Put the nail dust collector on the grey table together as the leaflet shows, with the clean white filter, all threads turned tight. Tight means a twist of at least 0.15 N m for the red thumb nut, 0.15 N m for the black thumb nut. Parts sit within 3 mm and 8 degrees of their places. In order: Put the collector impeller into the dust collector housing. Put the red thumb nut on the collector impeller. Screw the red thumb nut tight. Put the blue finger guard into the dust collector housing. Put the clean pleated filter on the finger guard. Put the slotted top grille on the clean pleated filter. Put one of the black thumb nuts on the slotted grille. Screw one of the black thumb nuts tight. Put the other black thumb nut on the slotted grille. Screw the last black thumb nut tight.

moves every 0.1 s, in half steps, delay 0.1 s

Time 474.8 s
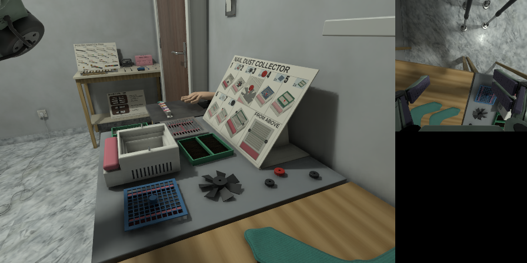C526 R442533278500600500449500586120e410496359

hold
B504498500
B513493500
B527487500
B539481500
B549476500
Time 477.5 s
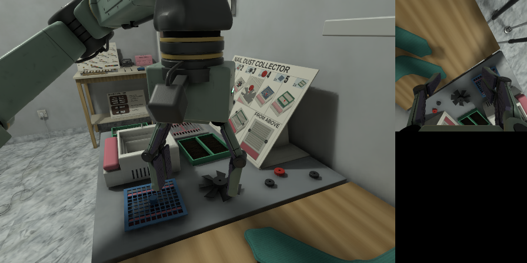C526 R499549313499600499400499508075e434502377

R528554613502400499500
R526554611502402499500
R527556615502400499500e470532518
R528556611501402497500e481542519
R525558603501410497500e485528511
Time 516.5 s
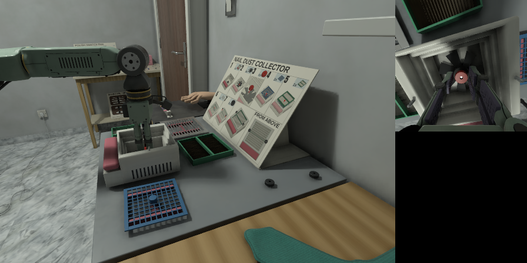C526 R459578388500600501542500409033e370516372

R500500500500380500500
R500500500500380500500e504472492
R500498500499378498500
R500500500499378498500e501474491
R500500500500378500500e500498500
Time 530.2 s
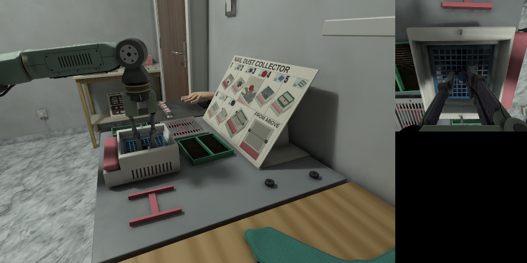C526 R459574388500600499406500466025e370522374

R493440511500480500494
R482426529500462500500
R470436551498444501500
R455462579498424501500
R443486599500408500500
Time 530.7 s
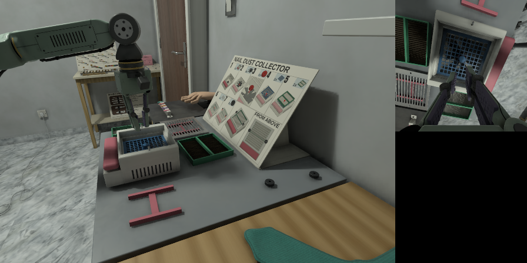C526 R451559401501600499434500425020e368513370

R434500610501398502500
R432506613501398502500
R437516607501402502500
R445530594503412501500
R460554569503428501500
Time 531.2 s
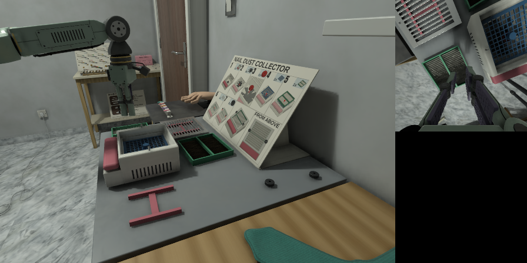C526 R437562427500600499508499400020e368511369

R474572546503448501500
R486570523503468501500
R496552508502484499500
R500526500
hold
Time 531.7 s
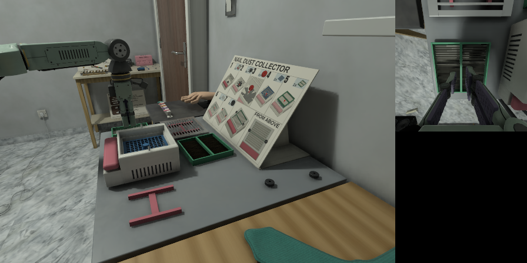C526 R433577433501600499536499407020e367517371

R500502500
hold
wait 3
R500514500
R500528500501498502500
R500534500
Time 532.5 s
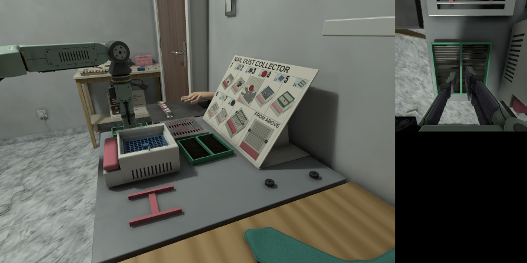C526 R433579433501600500535500406020e367519371

R502528499
R502520499
R500516500
R500510500
hold
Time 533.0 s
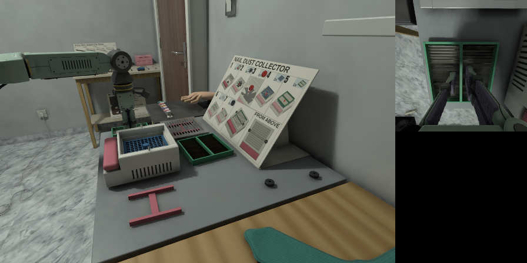C526 R433585433500600500536500407020e367521372

R500500500
R500500500500500500480
hold
hold
hold
hold
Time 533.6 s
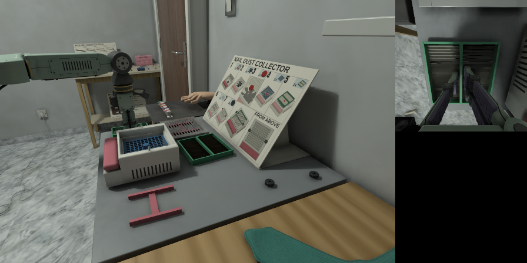C526 R433585433500600500536500407006e367521372

hold
hold
hold
hold
hold
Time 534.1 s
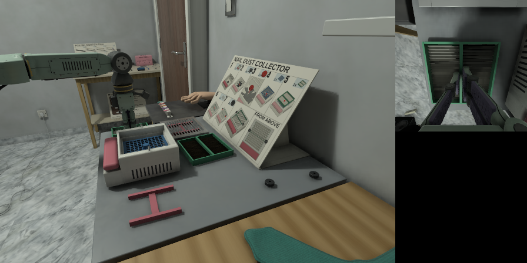C526 R433585433500600500536500407005e367521372

R500468500500488500500
R500434500500476500500
R499402498500464500500
R505394494500458500500
R510400484498452501500
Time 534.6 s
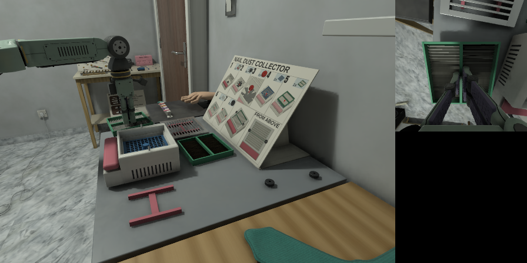C526 R433567432500600500557500418005e368511370

R518420469498448501500
R528446454500444500500
R536468439500442500500e496476487
R543484428498440501500e494494494
R547496421498440501500e494496495
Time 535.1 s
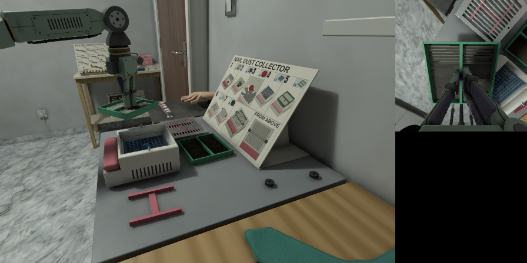C526 R441554419500600500590500457005e368503366

R548502418497440499500e498504501
R550502418499438498500e502498499
R551504415497436499500e506500505
R548504418498438501500e511502509
R545508423498442501500e514506512
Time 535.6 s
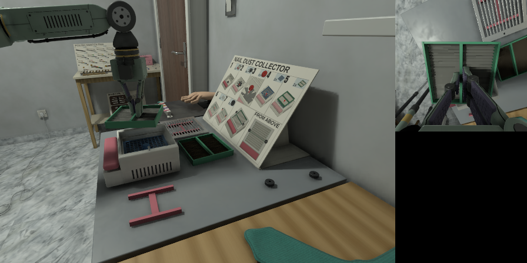C526 R454555397500600500599500511005e369502367

R539514436498450501500e513516515
R523522459499468498500e509522514
R509528482e500518508
R501518497
hold
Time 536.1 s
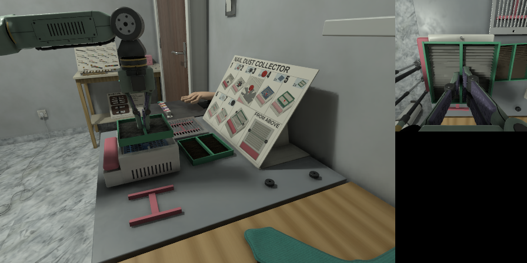C526 R459560388500600500594500535005e371505369

R500500500500500500500
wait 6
R500508500
R500516500498498501500
R500518500
R500514500
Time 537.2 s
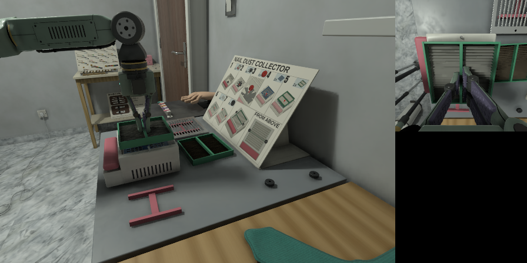C526 R459562388500600499593501535005e371506370

hold
hold
hold
R498500501503500501500
R499502503
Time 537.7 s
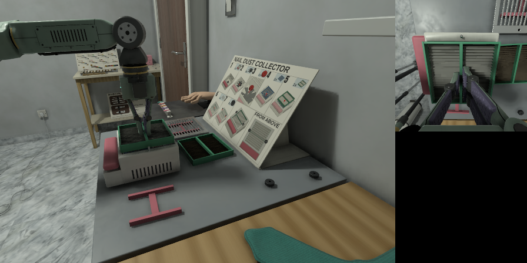C526 R459563388499600500593501536005e371507370

hold
hold
hold
R499512498
R500524500
R500528500
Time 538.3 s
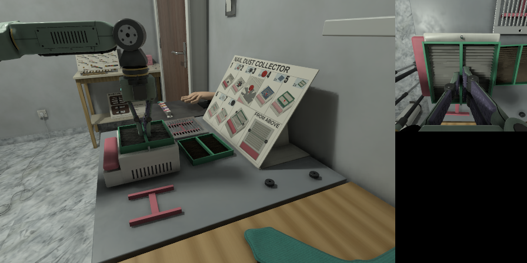C526 R459566388499600500594501535005e371507370

R500524500
R500512500
R500504500
hold
hold
R500500500500500500511
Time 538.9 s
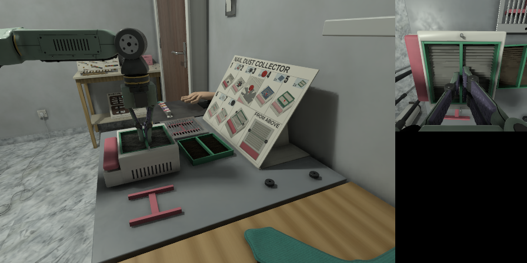C526 R459569388499600500593501536005e371509370

hold
hold
hold
hold
hold
R504474505502506499500
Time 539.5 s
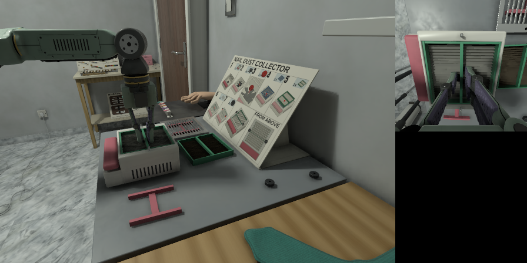C526 R459569388499600500593501536017e371509370

R511452515506518498512
R532454542513542496500
R553476570519568492500
R567490588524588490500
R571498595528596489500
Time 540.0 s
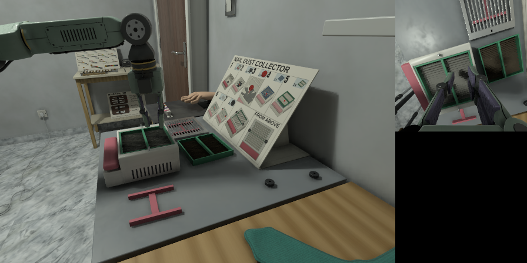C526 R469561401507599511599494490029e377510374

R574500597529598487500
R573504595529598487500
R566514584527590487500
R558530574526580488500
R542554556522564489500
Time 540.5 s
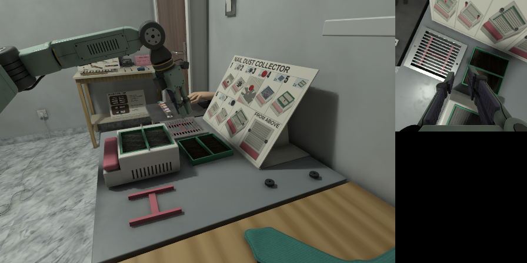C526 R487563424531594518558496419029e385523381

R527570534514548491500
R514566517508530493500
R506548506505516494500
R500526500
hold
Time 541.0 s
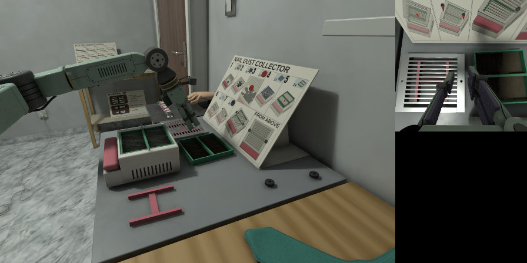C526 R491577428540591515535500406029e385535382

hold
hold
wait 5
R498514501
R496528499
R496532499
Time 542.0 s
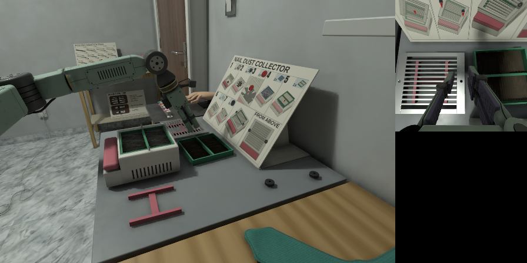C526 R490580428540591515535500406029e384536381

R497522499
R497516499
R498512501
R500508500
hold
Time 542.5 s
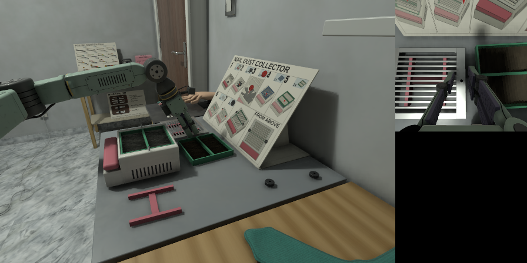C526 R490584428540590515535500407029e384538381

hold
hold
R500500500500500500479
hold
hold
hold
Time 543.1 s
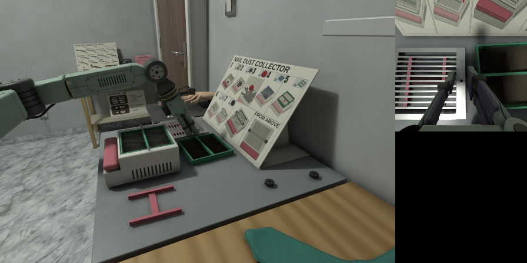C526 R490584428540590515535500407020e384538381

hold
hold
hold
hold
R501490502
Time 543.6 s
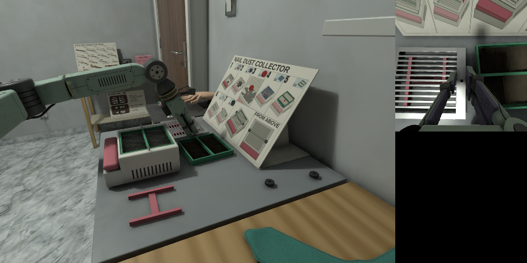C526 R490584428540590515536500407019e384538381

R500478500
R500468500
R500470500
R500480500
R500492500
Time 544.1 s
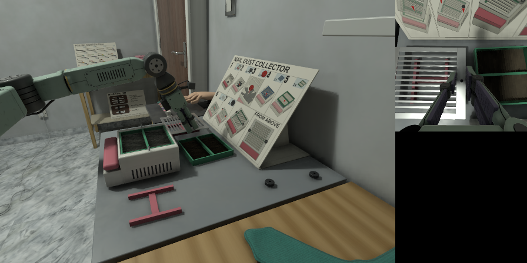C526 R490578428540590515535500407019e384535381

hold
hold
R500468500
R499436498
R496414493
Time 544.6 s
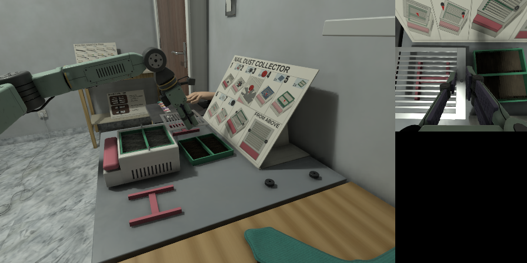C526 R490571428540590515536500407019e384532381

R493416483
R488426468
R483446451
R476466434e464490484
R469482420
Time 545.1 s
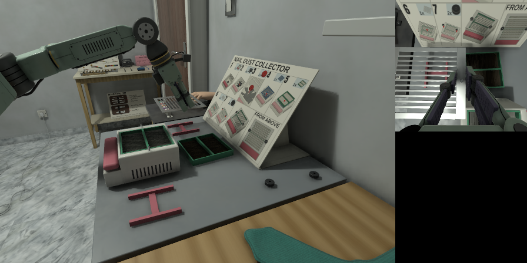C526 R486555418540590516536500407019e379523378

R464496409
R464504402
R462508399
R462508399
R460508397
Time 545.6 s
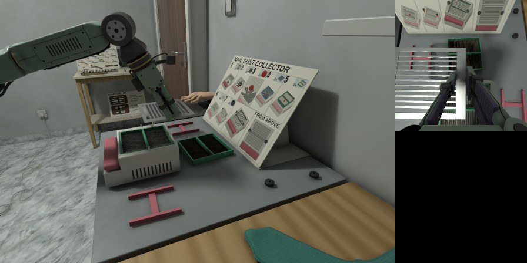C526 R475555390540590516536501407019e365524371

R462508397
R465514406
R470520417
R481526445
R490530476
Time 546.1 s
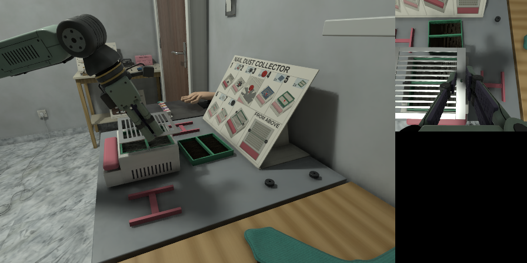C526 R467559370540590516536501407019e355525363

R498520494
R499506498
hold
R500500500
hold
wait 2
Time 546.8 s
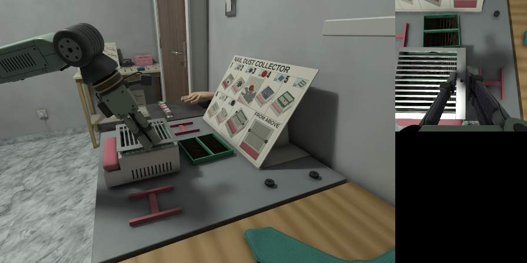C526 R467562370540591515535500407019e354526363

hold
hold
R500508500
R500516500
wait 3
R500500500
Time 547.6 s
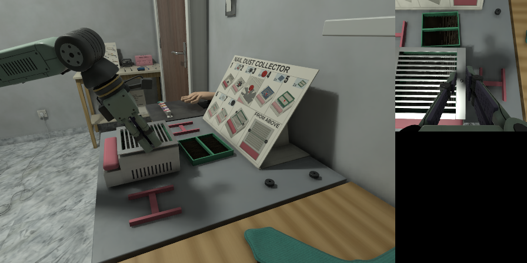C526 R467564370540591515535500407019e354527363

R500502500
R500508500
R500514500
R500512500
hold
hold
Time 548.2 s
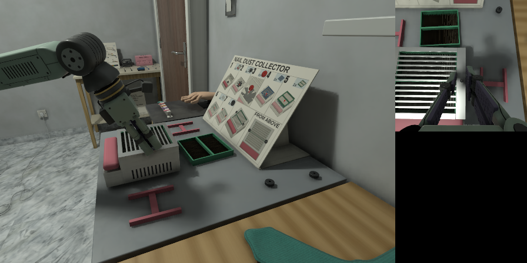C526 R467566370540590515536500407019e354528363

R500502500500500500510
R500502500500500500505
hold
hold
hold
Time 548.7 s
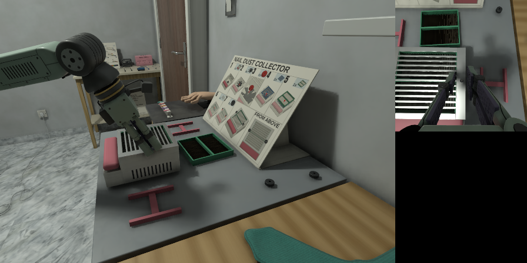C526 R467566370540590515536500407024e354529363

hold
R506476500501498502500
R520456496497492503507
R555466489492482507500
R588492481488472510500
R614512475485462513500
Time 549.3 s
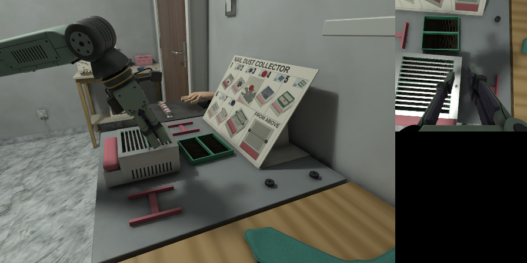C526 R478560367534593515547497412031e368516372

R620522474485458511500
R622524475485458511500
R624524474485460511500
R623524472485460511500
R621526473485458511500
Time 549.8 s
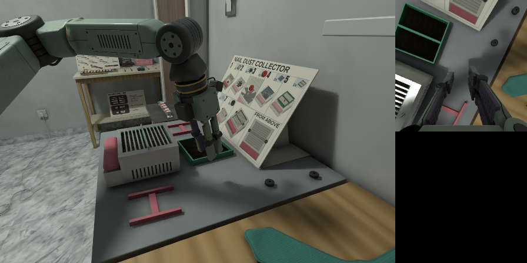C526 R510566360517598511577494436031e413504380

R623526472485458511500
R623528477485458513500
R610530496485458513500
R591532516489460512500
R555536521494472508500
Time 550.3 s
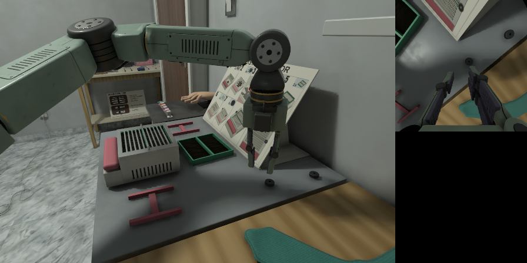C526 R539573357502600501595499470031e449509374

R524536511
R504524505500496500500
hold
hold
hold
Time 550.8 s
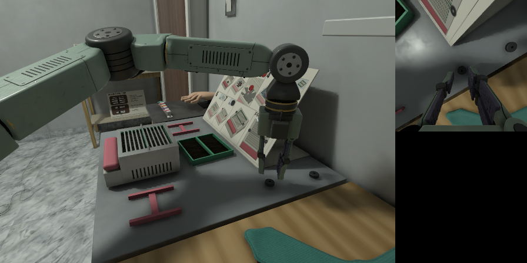C526 R542578359500600500597500476031e453512373

hold
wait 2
R501516502
R503530501
R502534499e502524506
R502528499
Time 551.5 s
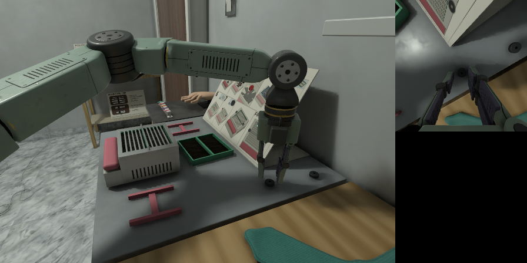C526 R542584359500600500597500476031e454515374

R500522500
R501518502
hold
R500502500
R500500500500500500479
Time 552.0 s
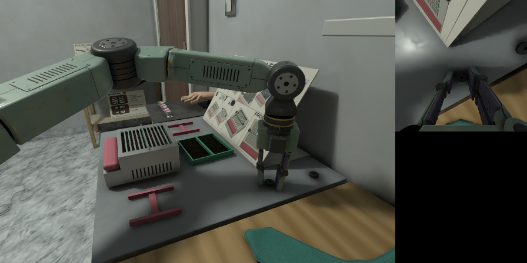C526 R542587359500600500597500476031e454517374

hold
hold
hold
hold
hold
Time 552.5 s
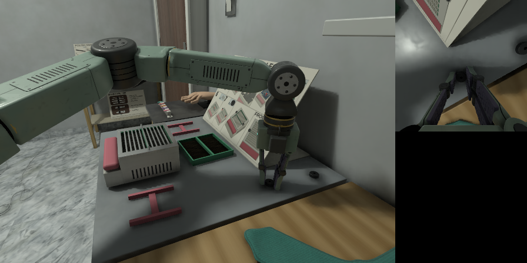C526 R542587359500600500597500476021e454517374

hold
hold
R495468497500498500500
R486438494500492500500
R450436486502470499500
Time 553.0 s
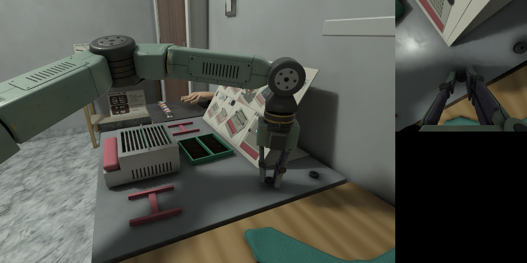C526 R541580358500600500598500478021e452514374

R413452481500450500500
R388464497498442501500e396476528
R379466514496442501500e383492528
R376468526497444503500e379498523
R376466526499444503500e379504514
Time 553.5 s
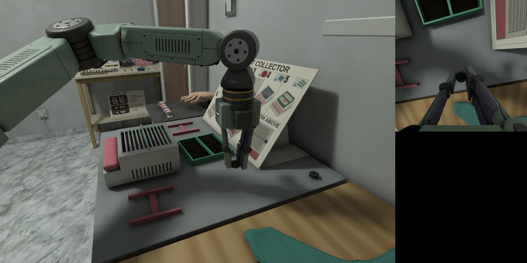C526 R513570359501600500596499527021e425507380

R375466524499444503500e375496503
R374468526499444503500e373482487
R372466527499444503500e368474474
R376468526499444503500e371478462
R386474523499448503500
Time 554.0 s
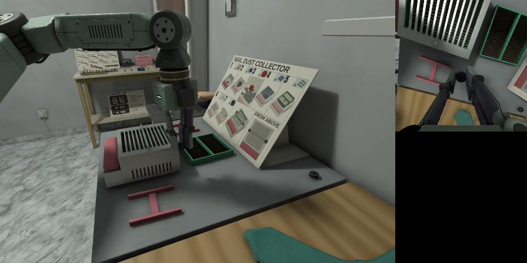C526 R477560367501600501567499574021e390503376

R398484521499454503500
R435504514498470501500
R471522507
R492520502
R500508500501500502500
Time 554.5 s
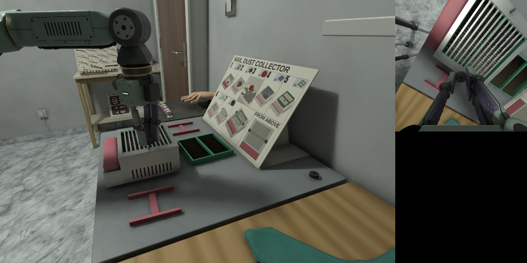C526 R466562369500600500553500585021e375503370

hold
hold
hold
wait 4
R500508500
R500514500
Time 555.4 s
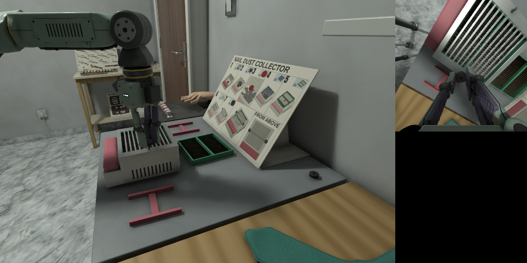C526 R466562369500600500553500585021e375502370

R500516500
R500512500
hold
hold
R501502502500548500500
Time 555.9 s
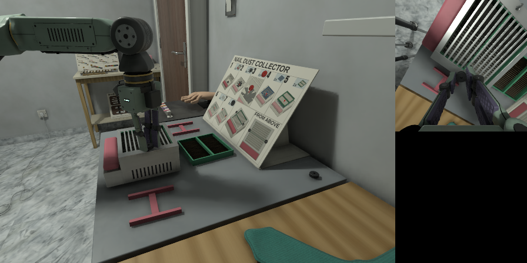C526 R466565369500600500556500583020e375503371

R501502502500598500500
R501502502500622500500e503558524
R501502502500624500500
R503502501500622500500
R502502499500624500500
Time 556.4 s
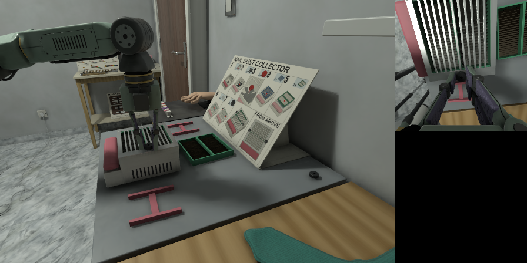C526 R466565369500600500599500489020e377515376

R502502499500624500500e504516505
R502502499500626500500
R502502499500622500500e499494498
R502502499500624500500
R501502497500620500500e497492497
